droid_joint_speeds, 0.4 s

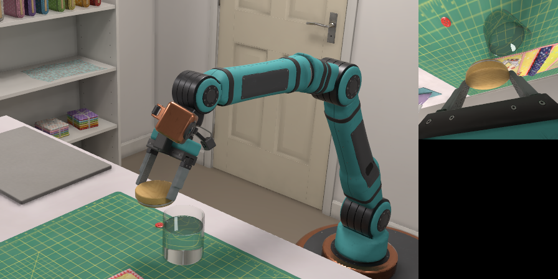R joints -41 24 62 3 61 -1, 775 627 158, 38 38 -84, -67 75 4, 88. Camera 782 1844 783, -9 -92 -39, -100 8 4

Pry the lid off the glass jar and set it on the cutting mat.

[0.17, 0.18, -0.18, -0.07, 0.00, 0.02, 0.29]
